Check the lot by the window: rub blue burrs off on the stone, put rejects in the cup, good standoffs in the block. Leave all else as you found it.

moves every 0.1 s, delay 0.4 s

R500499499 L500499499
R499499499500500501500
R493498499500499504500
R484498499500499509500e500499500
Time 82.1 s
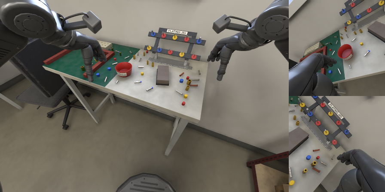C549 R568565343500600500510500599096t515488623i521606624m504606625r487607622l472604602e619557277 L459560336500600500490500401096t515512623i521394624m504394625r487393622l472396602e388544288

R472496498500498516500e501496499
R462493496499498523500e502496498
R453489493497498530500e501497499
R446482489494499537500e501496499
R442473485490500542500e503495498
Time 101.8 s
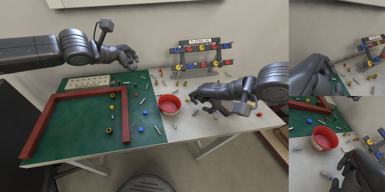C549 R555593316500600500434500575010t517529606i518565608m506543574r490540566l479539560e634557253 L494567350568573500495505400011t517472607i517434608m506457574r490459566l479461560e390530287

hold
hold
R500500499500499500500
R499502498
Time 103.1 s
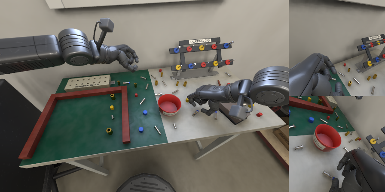C549 R555596316500600500433500574010t517529606i518565608m506543574r490540566l479539560e634558253 L494567350568573500495505400011t517472607i517434608m506457574r490459566l479461560e390530287

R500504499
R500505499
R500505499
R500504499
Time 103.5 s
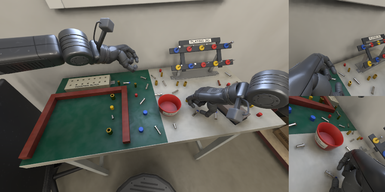C549 R555598316500600500432500574010t517529606i518565608m506543574r490540566l479539560e634559253 L494567350568573500495505400011t517472607i517434608m506457574r490459566l479461560e390530287

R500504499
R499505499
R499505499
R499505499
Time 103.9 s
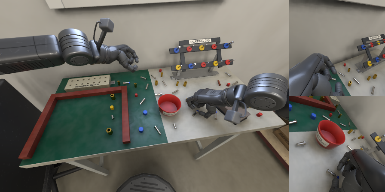C549 R555601316500600500432500574010t517529606i518565608m506543574r490540566l479539560e634560252 L494567350568573500495505400011t517472607i517434608m506457574r490459566l479461560e390530287

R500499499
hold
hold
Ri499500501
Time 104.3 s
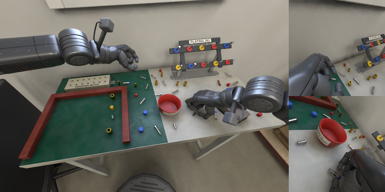C549 R554602316500600500432500574010t517529606i518565607m506543574r490540566l479539560e634561252 L494567350568573500495506400011t517472607i517434608m506457574r490459566l479461560e390530287

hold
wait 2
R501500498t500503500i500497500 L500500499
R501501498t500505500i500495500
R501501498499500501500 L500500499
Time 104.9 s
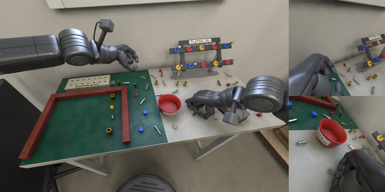C549 R555602316500600500432500574010t517529606i517565608m506543574r490540566l479539560e634561252 L494567350568573500495506400011t517472607i517434608m506457574r490459566l479461560e390530287

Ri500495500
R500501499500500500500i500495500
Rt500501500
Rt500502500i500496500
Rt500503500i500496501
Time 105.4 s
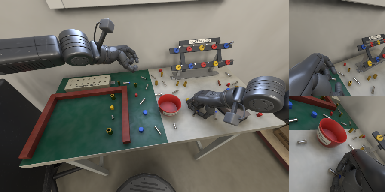C549 R555602316499600500432500574004t517533606i518561608m506543574r490540566l479539560e634561252 L494567350568573500495505400011t517472607i517434608m506457574r490459566l479461560e390530287

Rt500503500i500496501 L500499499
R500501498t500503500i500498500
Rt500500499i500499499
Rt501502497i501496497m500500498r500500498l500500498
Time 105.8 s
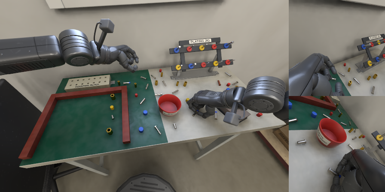C549 R555602316500600500433500574000t517535606i519556607m506543574r490540566l479539560e634561252 L494567350568573500495505400011t517472607i517434608m506457574r490459566l479461560e390530287

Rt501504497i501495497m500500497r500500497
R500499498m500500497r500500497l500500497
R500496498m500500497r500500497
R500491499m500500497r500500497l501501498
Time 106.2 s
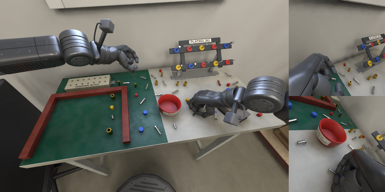C549 R555602316500600500433500574000t517536606i519556607m506543574r490540566l479539560e634561252 L494567350568573500495505400011t517472607i517434608m506457574r490459566l479461560e390530287

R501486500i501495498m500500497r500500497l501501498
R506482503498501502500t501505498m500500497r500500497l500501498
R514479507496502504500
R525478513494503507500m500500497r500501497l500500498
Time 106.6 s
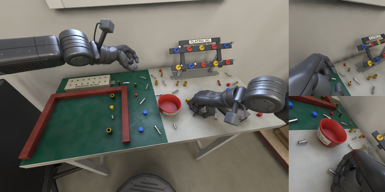C549 R555602315500600500433500574000t518537605i519554607m506543570r490540562l479539556e634561251 L494567350568573500495505400011t517472607i517434608m506457574r490459566l479461560e390530287

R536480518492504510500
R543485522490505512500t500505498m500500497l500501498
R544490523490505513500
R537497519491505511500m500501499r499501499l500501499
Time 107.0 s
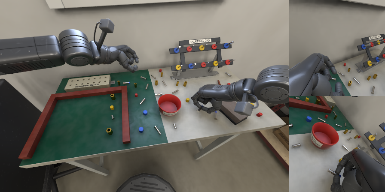C549 R559595318496600496434500575000t518537605i519554607m506543567r491540559l479540554e635559251 L494567350568573500495506400011t517472607i517434608m506457574r490459566l479461560e390530287

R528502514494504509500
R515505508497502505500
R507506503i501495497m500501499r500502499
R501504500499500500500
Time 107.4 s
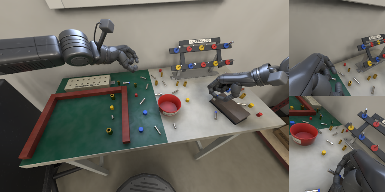C549 R575589326479596484439500579000t517537605i519554607m506543564r491541557l478541552e636558248 L494567350568573500495505400011t517472607i517434608m506457574r490459566l479461560e390530287

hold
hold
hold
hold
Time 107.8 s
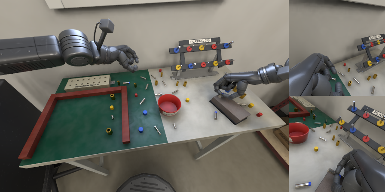C549 R580592329472594480441500581000t517537605i519554607m506545563r490543556l478542551e635560249 L494567350568573500495505400011t517472607i517434608m506457574r490459566l479461560e390530287

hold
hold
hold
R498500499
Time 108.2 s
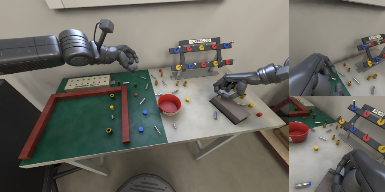C549 R580592329472594479441500581000t517537605i519554607m506545563r490543556l478542551e635560249 L494567350568573500495505400011t517472607i517434608m506457574r490459566l479461560e390530287

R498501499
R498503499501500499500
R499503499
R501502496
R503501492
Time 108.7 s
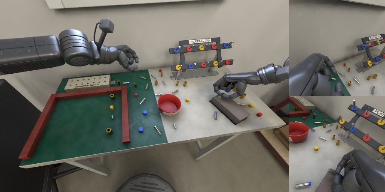C549 R580592329472594479441500581000t517537605i519554607m506545563r490543556l478542551e635560249 L494567350568573500495505400011t517472607i517434608m506457574r490459566l479461560e390530287

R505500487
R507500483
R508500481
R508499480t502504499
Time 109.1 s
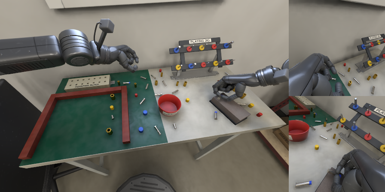C549 R580594329473594480441500581000t517537605i519554607m506545563r490543556l478542551e635560248 L494567350568573500495505400011t517472607i517434608m506457574r490459566l479461560e390530287

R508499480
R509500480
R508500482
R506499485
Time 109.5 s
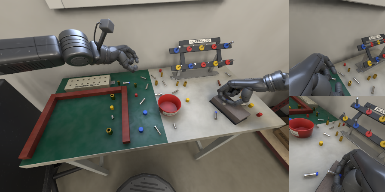C549 R583594323473594480441500581000t517537605i519554607m506545563r490543556l478542551e638559242 L494567350568573500495505400011t517472607i517434608m506457574r490459566l479461560e390530287

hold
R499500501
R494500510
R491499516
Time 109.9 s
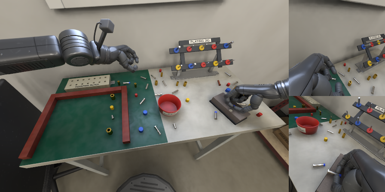C549 R587594315473594480441500581000t518537606i519554607m506545563r490543556l478542551e639557234 L494567350568573500495506400011t517472607i517434608m506457574r490459566l479461560e390530287

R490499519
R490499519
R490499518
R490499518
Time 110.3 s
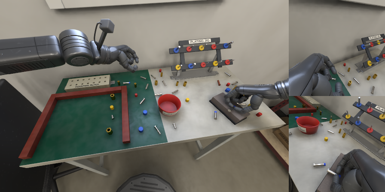C549 R586594316473594480441500581000t519537606i519554607m506545563r490543556l478542551e639557234 L494567350568573501495506400011t517472607i517434608m506457574r490459566l479461560e390530288

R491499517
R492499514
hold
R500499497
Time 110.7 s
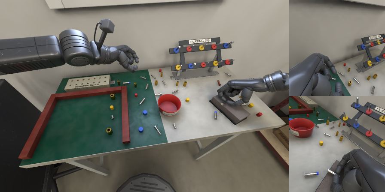C549 R583594324473594480441500581000t519537606i519554607m506545563r490543556l478542551e637560242 L494567350568573500495505400011t517472607i517434608m506457574r490459566l479461560e390530287

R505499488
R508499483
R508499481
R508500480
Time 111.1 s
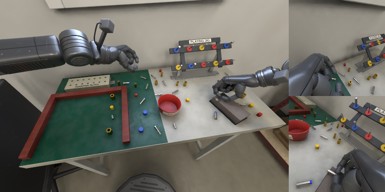C549 R580594328473594480441500581000t519537606i519554607m506545563r490543556l478542551e635561248 L494567350568573500495505400011t517472607i517434608m506457574r490459566l479461560e390530287

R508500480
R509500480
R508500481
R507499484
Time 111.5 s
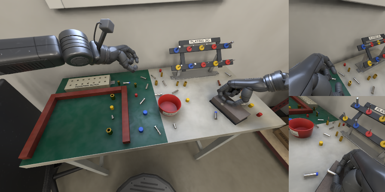C549 R583594322473594480441500581000t519537606i519554607m506545563r490543556l478542551e637560242 L494567350568573500495506400011t517472607i517434608m506457574r490459566l479461560e390530287

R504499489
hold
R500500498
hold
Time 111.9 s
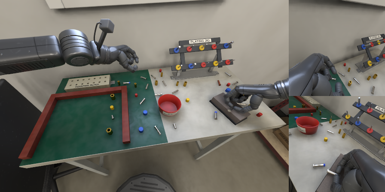C549 R587594315473594480441500581000t519537606i519554607m506545563r490543556l478542551e639558234 L494567350568573500495505400011t517472607i517434608m506457574r490459566l479461560e390530287

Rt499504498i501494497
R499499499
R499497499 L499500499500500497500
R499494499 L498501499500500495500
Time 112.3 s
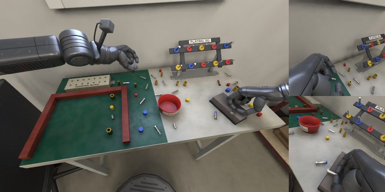C549 R588594313473594480441500581000t519537606i519554607m506545563r490543556l478542551e640557231 L494567350568573500495505400011t517472607i517434608m506457574r490459566l479461560e390530287

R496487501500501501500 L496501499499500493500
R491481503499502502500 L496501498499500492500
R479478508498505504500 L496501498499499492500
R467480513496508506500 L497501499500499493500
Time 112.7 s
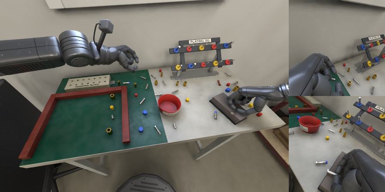C549 R588594313473594480441500581000t518537606i519554608m506545563r490543556l478542551e640557231 L494567350569572500495506400011t517472607i517434608m506457574r490459566l479461560e390530287

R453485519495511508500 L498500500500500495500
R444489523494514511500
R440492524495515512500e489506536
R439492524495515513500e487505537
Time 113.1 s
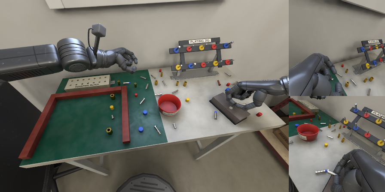C549 R582587315468592479445500584000t518536606i519554608m506545563r490543556l478542551e639557234 L493568349577564500496505400011t517472607i517434608m506457574r490459566l479461560e387534286

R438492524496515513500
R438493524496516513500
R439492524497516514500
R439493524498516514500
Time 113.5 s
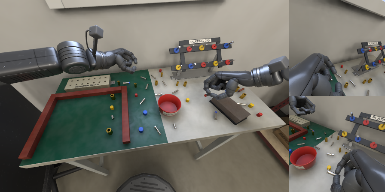C549 R559583325451585480462500592000t518536606i519554608m506545563r490543556l478542551e636560247 L493568350579562500496505400011t517472607i517434608m506457574r490459566l479461560e386536285

R438493524499516514500
R439493524500516513500
R444493522500515513500e463514536
R451494520501513512500e463516531
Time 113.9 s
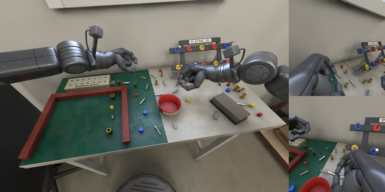C549 R533579335433573487482501598000t518536606i519554608m506545563r490543556l478542551e628563263 L493568349579562500496505400011t517472607i517434608m506457574r490459566l479461560e386536285

R464495515501510509500
R476498510501507506500
R489497505501504503500
R497499501500502501500
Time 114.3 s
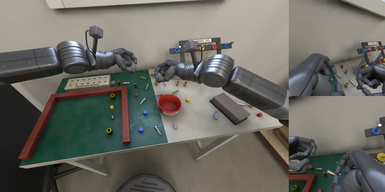C549 R509576344420559501502501600000t518536606i519554608m506545563r490543556l478542551e615568279 L493568349579562500496505400011t517472607i517434608m506457574r490459566l479461560e387536285

hold
hold
hold
hold
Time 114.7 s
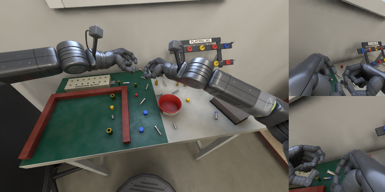C549 R500575348416554509510500599000t518536606i519554608m506545563r490543556l478542551e605573285 L493568349579561500496505400011t517472607i517434608m506457574r490459566l479461560e387536284

hold
R502499498 L501499499
hold
R502499499
L501499499
R501499499
hold
